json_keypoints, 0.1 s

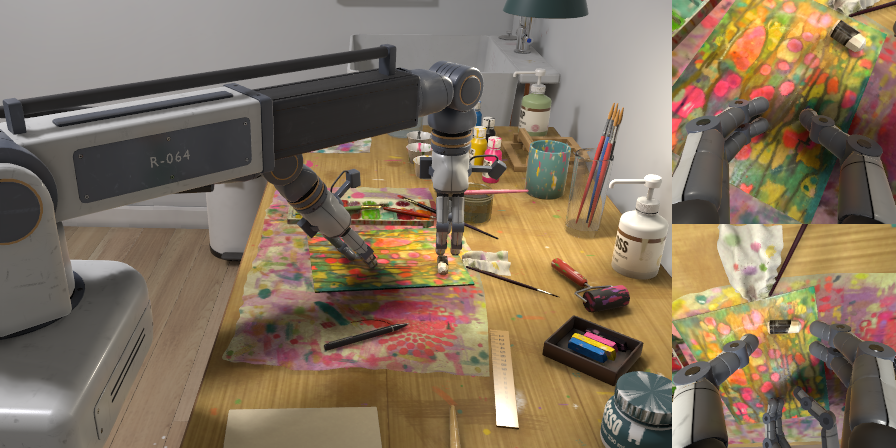R 458 -670 67, 1 -3 -100, -100 5 -1, 50, tips 0 -34 145, 12 33 147, -12 33 146. L 464 -534 27, 32 -52 -79, -84 -54 1, 30, tips 0 24 146, 12 -23 147, -12 -23 147. Camera -551 -528 570, 90 3 -43, 4 -100 0
{"right": {"points": [456.6, -666.0, 186.7, 493.2, -671.6, 67.2, 422.9, -668.3, 66.3], "thumb": [0.0, -34.3, 145.3], "index": [11.5, 33.0, 146.7], "middle": [-11.5, 33.3, 146.4]}, "left": {"points": [426.2, -471.7, 122.4, 443.2, -547.2, 27.4, 485.4, -520.5, 26.8], "thumb": [0.0, 24.1, 145.8], "index": [11.5, -22.8, 146.8], "middle": [-11.5, -23.1, 146.5]}}

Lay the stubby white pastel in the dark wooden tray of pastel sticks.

{"right": {"points": [460.8, -663.6, 181.4, 496.3, -669.1, 61.6, 426.2, -664.9, 61.3], "thumb": [0.0, -34.4, 145.3], "index": [11.5, 32.5, 146.5], "middle": [-11.5, 33.2, 146.8]}, "left": {"points": [426.4, -471.8, 122.0, 443.2, -547.4, 27.0, 485.6, -520.5, 26.3], "thumb": [0.0, 24.9, 146.1], "index": [11.5, -23.1, 146.9], "middle": [-11.5, -23.1, 147.5]}}
